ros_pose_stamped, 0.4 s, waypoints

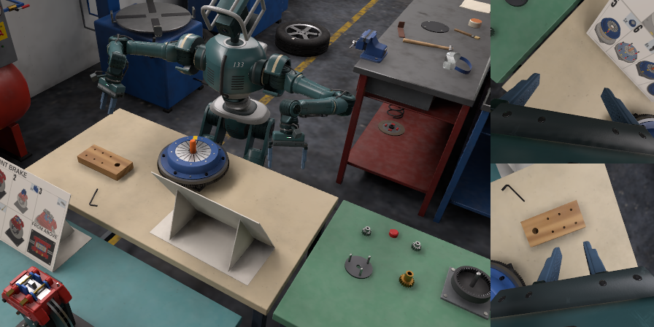R 463 -382 216, 35 -15 -93, -27 -96 5, 40. L 477 415 218, 39 17 -91, 40 -92 0, 110. Base. Camera 1747 732 1277, -72 -27 -63, -39 92 5
right_pose: {position: {x: 0.4625, y: -0.3816, z: 0.2160}, orientation: {x: 0.973, y: -0.127, z: 0.186, w: 0.051}}
right_gripper: {position: 0.0396}
left_pose: {position: {x: 0.4766, y: 0.4146, z: 0.2180}, orientation: {x: -0.956, y: -0.197, z: -0.211, w: 0.043}}
left_gripper: {position: 0.1100}
base: {forward: 0.0000, left: 0.0000, turn_left: 0.000}

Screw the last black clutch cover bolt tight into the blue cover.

right_pose: {position: {x: 0.4764, y: -0.4152, z: 0.2181}, orientation: {x: 0.954, y: -0.204, z: 0.215, w: 0.044}}
left_pose: {position: {x: 0.4767, y: 0.4143, z: 0.2177}, orientation: {x: -0.956, y: -0.197, z: -0.211, w: 0.043}}
base: {forward: 0.0001, left: 0.0000, turn_left: 0.000}
